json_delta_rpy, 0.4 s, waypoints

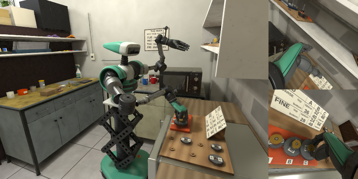R 514 -138 922, 0 -1 -100, 96 -29 0, 19, tips 11 31 124, 24 66 125, 6 63 124, -10 43 56, -22 42 51. L 469 209 1399, 73 -55 -41, -59 -81 4, 96, tips 15 12 123, 21 -106 124, 4 -106 125, -13 -107 122, -28 -104 102. Base. Camera 593 -1079 1409, -39 88 -28, 92 40 -3

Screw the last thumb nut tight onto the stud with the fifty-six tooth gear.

{"right": {"position": {"x": 1.2, "y": 2.1, "z": 0.5}, "rotation": {"roll": -0.1, "pitch": 0.4, "yaw": -8.3}, "grip": 0.04, "thumb": {"thumb_x": 11.4, "thumb_y": 20.1, "thumb_z": -7.0}, "index": {"index_x": -1.8, "index_y": -9.5, "index_z": -2.9}, "middle": {"middle_x": -0.1, "middle_y": -6.8, "middle_z": -2.5}, "ring": {"ring_x": -0.1, "ring_y": 0.4, "ring_z": -0.2}, "little": {"little_x": 0.4, "little_y": 0.0, "little_z": 0.0}}, "left": {"position": {"x": 0.7, "y": 1.1, "z": -0.5}}, "base": {"forward": 0.1, "left": 0.1, "turn_left": 0.0}}
